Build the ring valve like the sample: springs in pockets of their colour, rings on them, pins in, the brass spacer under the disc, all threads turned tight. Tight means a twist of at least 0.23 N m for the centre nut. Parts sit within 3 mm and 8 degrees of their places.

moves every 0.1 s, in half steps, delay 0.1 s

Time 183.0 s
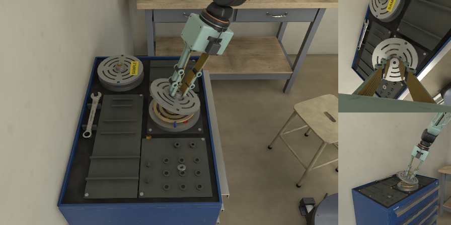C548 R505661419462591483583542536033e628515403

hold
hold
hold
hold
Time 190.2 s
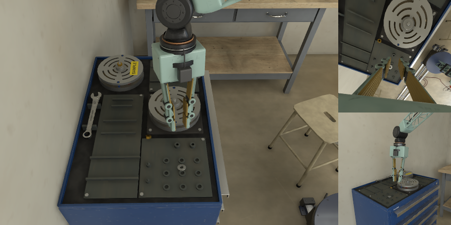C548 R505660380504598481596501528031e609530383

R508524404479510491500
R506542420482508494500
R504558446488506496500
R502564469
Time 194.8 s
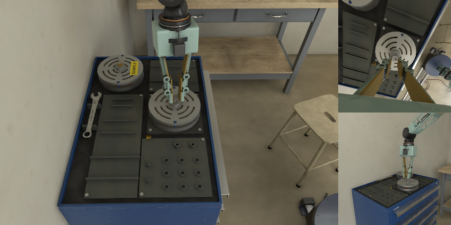C548 R502662414503599486598500520024e607537399

R500500500
hold
hold
hold
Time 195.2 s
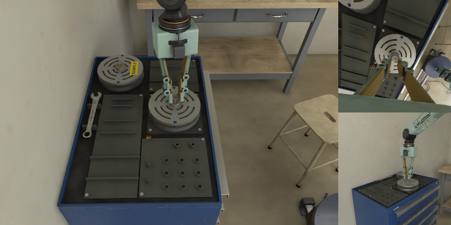C548 R502664415503599488598500520024e607537399

hold
hold
R500506500497500499500
R500510500497500497500
R500512500
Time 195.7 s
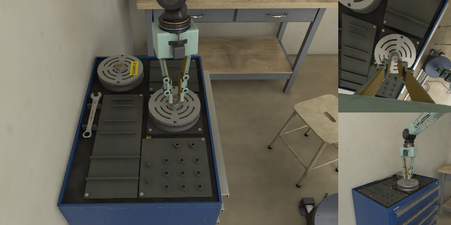C548 R502664415503599487598500520024e606537399

R499510498
hold
hold
hold
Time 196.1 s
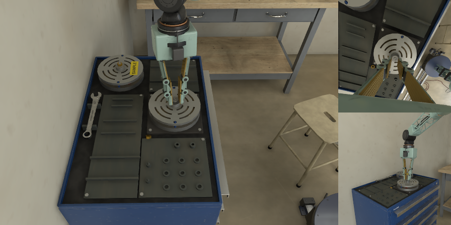C548 R502666415504599487598499520024e605539399

hold
R500506500
R500508500500500500506
R500508500
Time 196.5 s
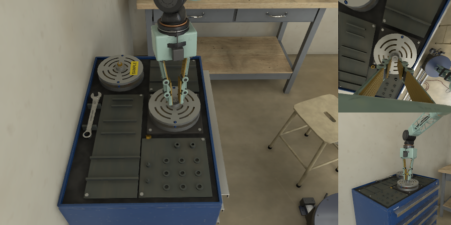C548 R502666415504599487598499520024e605539399

hold
hold
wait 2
R500496500
R497476497
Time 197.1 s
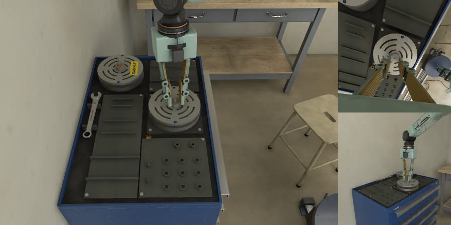C548 R502667415504599486598499520030e605539400

R492454492500494500492
R490456487500470506500
R489476483502446510500
R488488481503430514500
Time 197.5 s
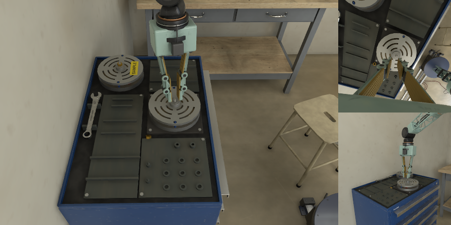C548 R501660414503599487596501528022e606537398

R486490482504424516500
R488494481502424516500
R485498480502424516500
R485502478502424516500
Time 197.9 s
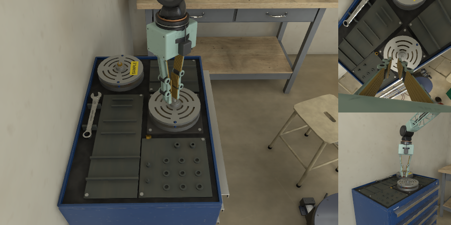C548 R498658410499599490568508573022e608534395

R484498476502424516500
R482498477502424516500
R482500477502424516500
R485498478502424516500
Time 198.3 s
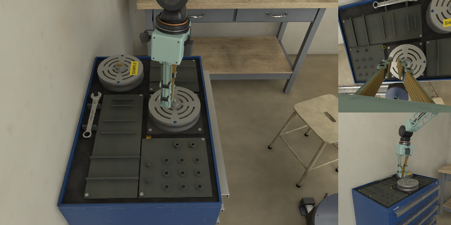C548 R494658405494599489517512598022e608533392

R485500478502424516500
R482500477503424518500
R482500477502424516500
R485500478502422516500
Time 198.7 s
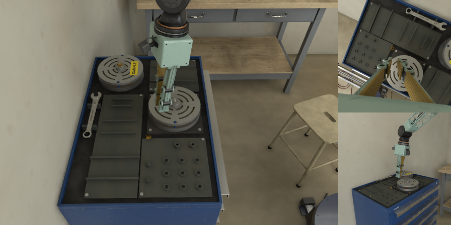C548 R491658400489598487461508592022e609532391

R485502480502422516500
R487504479502424516500
R485504480502424516500
R486508482502424516500
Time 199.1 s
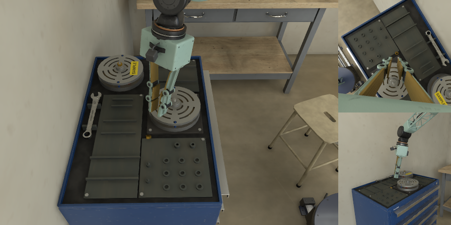C548 R488658396487597482417499556022e607534391

R489510483501424517500
R491510484501424517500
R490510487502426514500
R489516485501434513500
